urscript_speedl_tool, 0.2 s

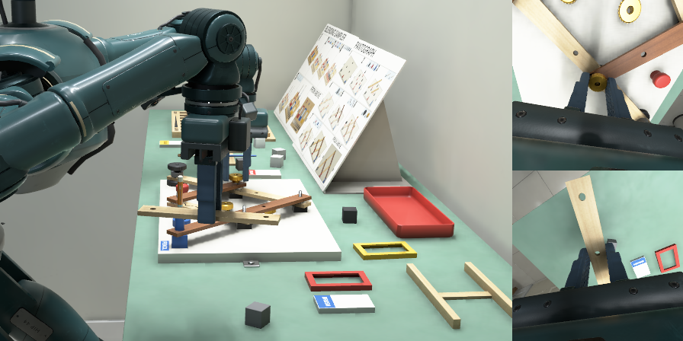R -49 303 989, -1 100 -1, 16 1 99, 24. L -28 398 1529, 0 100 0, -100 0 -3, 25. Base. Camera 442, 1 25 97, 100 -2 0

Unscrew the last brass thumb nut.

speedl(in_tool([0.000, 0.000, 0.000, 0.00, 0.00, 0.00]), a=5) # right
rq_move(212) # right
speedl(in_tool([0.000, 0.000, 0.000, 0.00, 0.00, 2.11]), a=5) # left
rq_move(162) # left
set_base([0.000, 0.000, 0.00])
